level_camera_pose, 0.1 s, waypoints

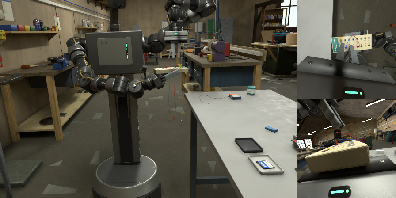R 119 188 1151, 92 -37 16, 17 0 -99, 60. L 129 118 1161, -5 92 -39, -99 0 13, 14. Camera 420, -1 27 96, 100 4 0
R530547538592463516517500401060 L532530540495592461401500513014

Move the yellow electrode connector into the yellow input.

R530547537592464516517500401045 L535528537501592461400500497014
